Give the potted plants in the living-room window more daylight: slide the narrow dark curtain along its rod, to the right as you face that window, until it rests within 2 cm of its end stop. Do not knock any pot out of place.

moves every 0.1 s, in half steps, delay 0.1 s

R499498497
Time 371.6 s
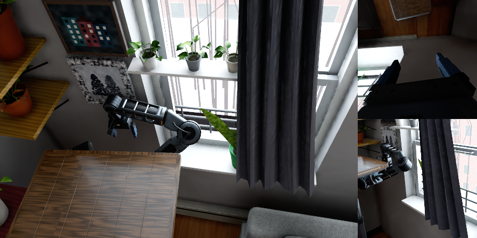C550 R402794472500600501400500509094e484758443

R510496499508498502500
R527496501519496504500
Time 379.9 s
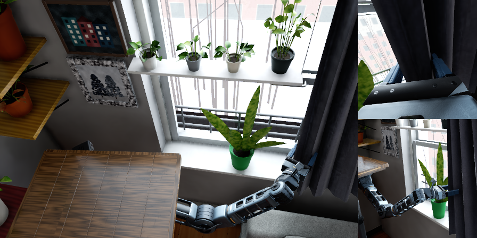C550 R609778425560501580580498440071e496825373

R550486485
R535486487504502505500
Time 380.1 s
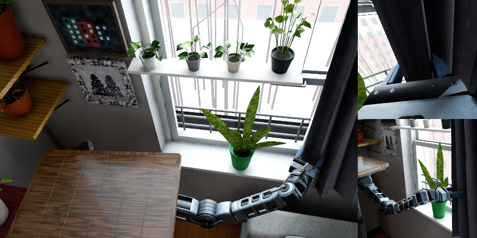C550 R615778424560500580580498440071e499818375

R522486489
R514486492
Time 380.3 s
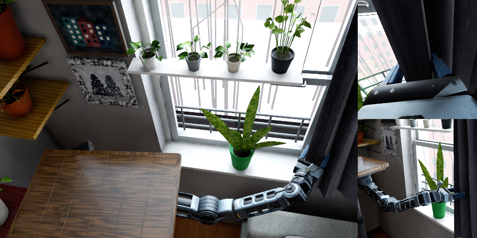C550 R619778423560500580580498440071e500813377

R509486491
R504486493
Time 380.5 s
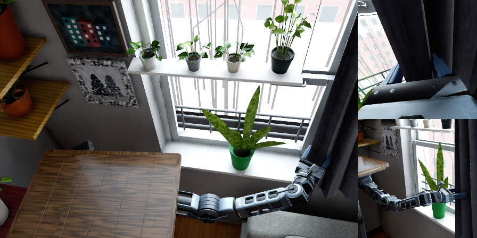C550 R620778423560500580580498440071e501810378

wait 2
R497486494504500505518
R495488493
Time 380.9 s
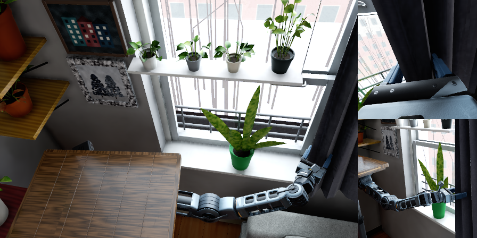C550 R620778423560500580580497440071e501809378

R492488489
R488488484
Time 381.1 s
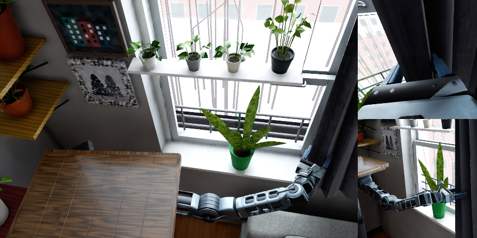C550 R620778423560500580580497440071e501809378

R480502478502500505500
R473506466500500504508
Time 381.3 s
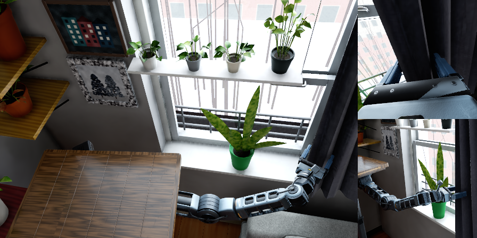C550 R619776421560500580580499440086e501809377

R461500451
R455498445
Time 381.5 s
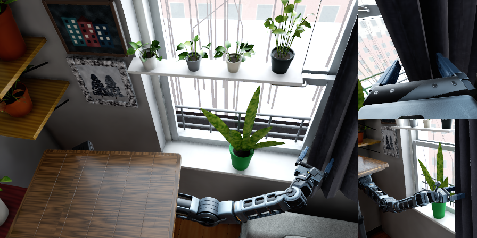C550 R617777418561500580580500439094e499812374

R459498450
R469496462
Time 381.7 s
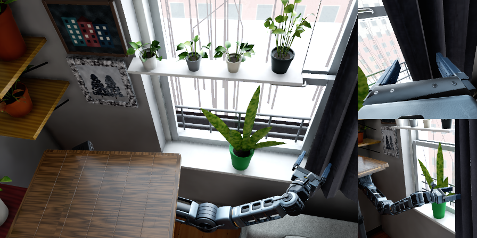C550 R613777412561501580580500439094e497817369

R481496480
hold
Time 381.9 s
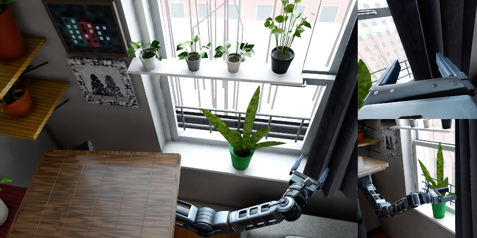C550 R609777408561501580580500439094e496819366

R497496498
hold
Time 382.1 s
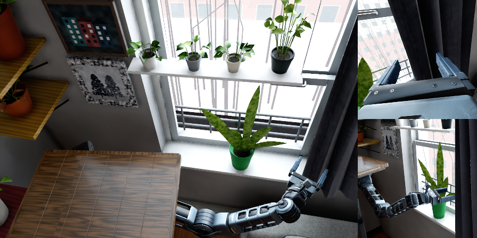C550 R609777407560501580580501440094e495820366

hold
hold
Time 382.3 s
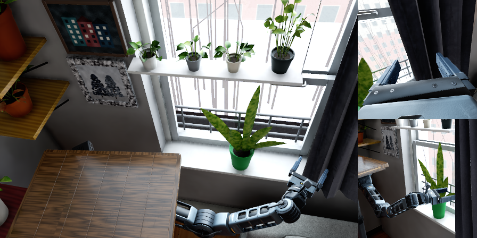C550 R609777407560501580580501440094e495820366

R497494498
hold
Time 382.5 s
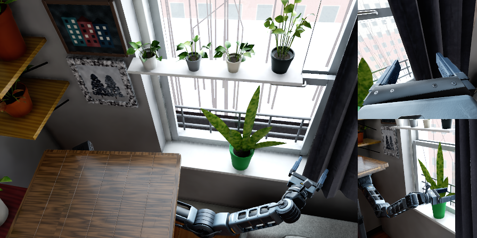C550 R609777407560501580580501440094e495820366

hold
hold
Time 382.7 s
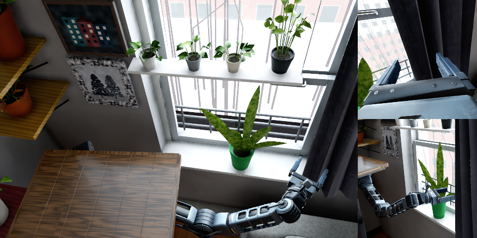C550 R609777407560501580580501440094e495820366

done
